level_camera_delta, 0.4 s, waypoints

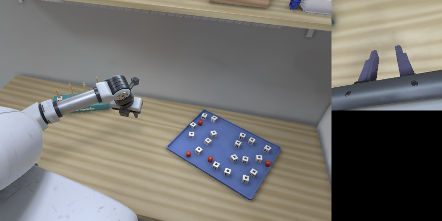R -129 748 784, 8 91 40, 98 1 -20, 32. Base. Camera 867, 1 68 73, 100 -2 0

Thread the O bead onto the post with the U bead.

R640521437500518500500
